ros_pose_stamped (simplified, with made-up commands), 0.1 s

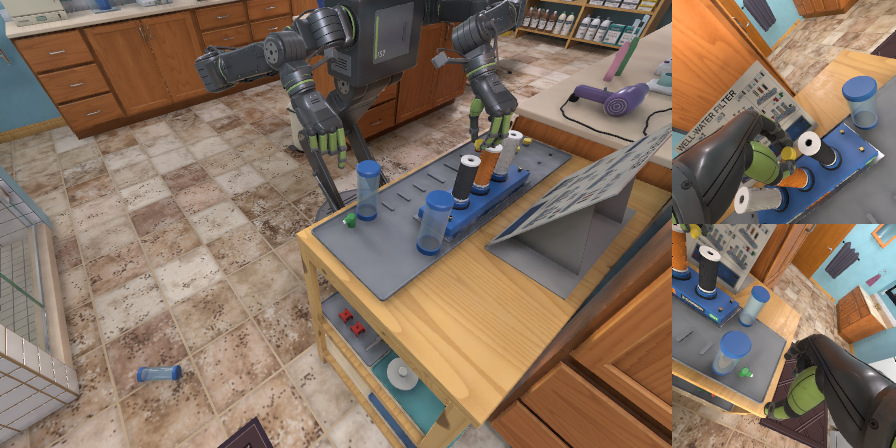R 363 -461 995, 1 1 -100, 100 -1 1, 52, tips 15 1 124, 15 92 126, 6 44 75, -10 40 66, -22 39 60. L 549 -156 994, 4 -1 -100, -99 16 -4, 17, tips 15 -29 124, 24 -61 126, 6 -60 125, -10 -43 56, -22 -42 51. Base. Camera 862 -816 1379, -57 42 -70, 62 78 -3
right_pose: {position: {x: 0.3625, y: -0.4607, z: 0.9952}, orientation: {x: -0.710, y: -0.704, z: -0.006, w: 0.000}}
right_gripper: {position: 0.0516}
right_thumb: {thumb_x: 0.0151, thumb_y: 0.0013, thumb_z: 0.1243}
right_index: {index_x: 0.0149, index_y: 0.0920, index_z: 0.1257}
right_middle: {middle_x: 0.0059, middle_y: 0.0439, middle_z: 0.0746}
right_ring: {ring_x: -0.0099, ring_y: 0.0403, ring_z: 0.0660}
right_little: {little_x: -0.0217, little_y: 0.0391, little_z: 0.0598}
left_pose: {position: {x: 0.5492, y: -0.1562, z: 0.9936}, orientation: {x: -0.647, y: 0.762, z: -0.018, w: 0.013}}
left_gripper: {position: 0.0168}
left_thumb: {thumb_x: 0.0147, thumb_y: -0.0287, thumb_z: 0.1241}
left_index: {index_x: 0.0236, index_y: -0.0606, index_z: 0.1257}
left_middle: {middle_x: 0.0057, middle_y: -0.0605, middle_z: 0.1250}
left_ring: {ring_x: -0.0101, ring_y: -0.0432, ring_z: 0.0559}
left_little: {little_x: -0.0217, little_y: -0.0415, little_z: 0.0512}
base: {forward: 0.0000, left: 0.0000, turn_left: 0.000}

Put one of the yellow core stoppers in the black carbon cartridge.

right_pose: {position: {x: 0.3626, y: -0.4604, z: 0.9952}, orientation: {x: -0.710, y: -0.704, z: -0.006, w: 0.000}}
right_gripper: {position: 0.0517}
right_thumb: {thumb_x: 0.0153, thumb_y: 0.0012, thumb_z: 0.1245}
right_middle: {middle_x: 0.0059, middle_y: 0.0438, middle_z: 0.0754}
right_ring: {ring_x: -0.0100, ring_y: 0.0405, ring_z: 0.0653}
right_little: {little_x: -0.0215, little_y: 0.0391, little_z: 0.0599}
left_pose: {position: {x: 0.5547, y: -0.1834, z: 0.9933}, orientation: {x: -0.643, y: 0.765, z: -0.021, w: 0.013}}
left_gripper: {position: 0.0022}
left_thumb: {thumb_x: 0.0159, thumb_y: -0.0397, thumb_z: 0.1213}
left_index: {index_x: 0.0224, index_y: -0.0535, index_z: 0.1235}
left_middle: {middle_x: 0.0056, middle_y: -0.0558, middle_z: 0.1226}
left_ring: {ring_x: -0.0104, ring_y: -0.0426, ring_z: 0.0560}
left_little: {little_x: -0.0211, little_y: -0.0410, little_z: 0.0516}
